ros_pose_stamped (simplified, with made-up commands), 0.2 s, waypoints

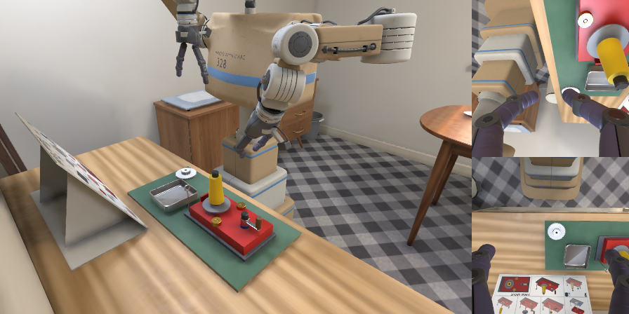R 284 4 338, 0 0 -100, 0 100 0, 126, tips 0 -74 146, 0 74 147. L 332 315 199, -16 -51 -84, 99 -10 -12, 28, tips 0 22 146, 0 -22 147. Base. Camera 801 765 522, -60 -65 -47, -73 68 0
right_pose: {position: {x: 0.2844, y: 0.0036, z: 0.3379}, orientation: {x: 0.000, y: -1.000, z: 0.000, w: 0.002}}
right_gripper: {position: 0.1261}
right_thumb: {thumb_x: 0.0000, thumb_y: -0.0744, thumb_z: 0.1461}
right_index: {index_x: 0.0000, index_y: 0.0736, index_z: 0.1467}
left_pose: {position: {x: 0.3319, y: 0.3146, z: 0.1991}, orientation: {x: 0.702, y: 0.655, z: -0.241, w: 0.139}}
left_gripper: {position: 0.0278}
left_thumb: {thumb_x: 0.0000, thumb_y: 0.0224, thumb_z: 0.1461}
left_index: {index_x: 0.0000, index_y: -0.0220, index_z: 0.1467}
base: {forward: 0.0000, left: 0.0000, turn_left: 0.000}

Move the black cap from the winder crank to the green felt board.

right_pose: {position: {x: 0.2838, y: 0.0041, z: 0.3376}, orientation: {x: 0.000, y: -1.000, z: 0.000, w: 0.000}}
left_pose: {position: {x: 0.3656, y: 0.3653, z: 0.2091}, orientation: {x: 0.710, y: 0.695, z: -0.101, w: 0.047}}
left_thumb: {thumb_x: 0.0000, thumb_y: 0.0221, thumb_z: 0.1460}
left_index: {index_x: 0.0000, index_y: -0.0216, index_z: 0.1468}
base: {forward: 0.0006, left: -0.0001, turn_left: 0.000}
